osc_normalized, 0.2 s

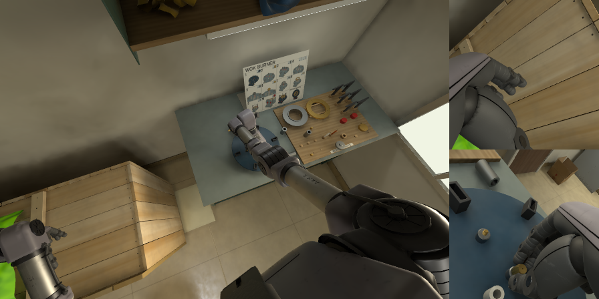R 421 -382 63, 1 0 -100, -98 -21 -1, 11, tips 15 33 125, 22 60 125, 5 57 125, -12 43 56, -28 41 50. L 410 524 292, -54 21 -81, -84 -13 52, 96, tips 15 12 123, 26 -105 124, 5 -106 125, -16 -106 122, -40 -102 103. Base. Camera 208 -29 943, 31 -19 -93, -53 -85 0

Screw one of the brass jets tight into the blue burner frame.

[0.000, 0.000, 0.000, 0.000, 0.000, 0.000, 0.51, 0.000, -0.025, -0.007, 0.006, 0.027, 0.000, 0.000, 0.023, 0.001, -0.001, -0.007, 0.031, -0.001, -0.007, 0.025, 0.000, 0.000, 0.000, 0.000, 0.000, 0.000, -1.00, 0.000, 0.000, 0.000, 0.000, 0.000, 0.000, 0.000, 0.000, 0.000, 0.000, 0.000, 0.000, 0.000, 0.000, 0.000, 0.000, 0.000, 0.000]
